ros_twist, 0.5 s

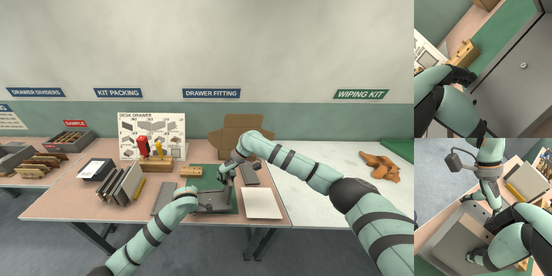R 479 -67 147, -12 -11 -99, -8 99 -10, 7, tips 13 25 105, 17 44 103, 6 45 102. L 456 71 34, 0 -1 -100, -100 -7 0, 81, tips 13 16 101, 17 -93 101, 2 -92 104. Base. Camera 118 2 632, 81 3 -58, 3 -100 0

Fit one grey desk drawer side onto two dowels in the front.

right_twist: {linear: {x: 0.000, y: 0.000, z: -0.007}, angular: {x: 0.00, y: 0.00, z: 0.00}}
right_gripper: {position: 0.000}
right_thumb: {thumb_x: 0.000, thumb_y: 0.000, thumb_z: 0.000}
right_index: {index_x: 0.000, index_y: 0.000, index_z: 0.000}
right_middle: {middle_x: 0.000, middle_y: 0.000, middle_z: 0.000}
left_twist: {linear: {x: -0.001, y: -0.001, z: -0.002}, angular: {x: 0.00, y: 0.00, z: 0.00}}
left_gripper: {position: 0.080}
left_thumb: {thumb_x: 0.001, thumb_y: -0.009, thumb_z: -0.001}
left_index: {index_x: 0.000, index_y: 0.000, index_z: 0.000}
left_middle: {middle_x: 0.002, middle_y: -0.007, middle_z: -0.002}
cmd_vel: {linear: {x: 0.000, y: 0.000}, angular: {z: 0.000}}
